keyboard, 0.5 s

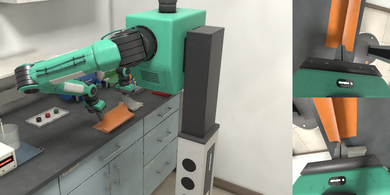R -116 750 1676, 4 100 6, -85 0 53, 2. L -238 748 1483, 23 90 37, 85 0 -53, 2. Base. Camera 832, 0 39 92, 100 -1 0

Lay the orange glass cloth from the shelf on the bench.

R> a30 f36 w18 x2 L> a30 f35 w19 x1
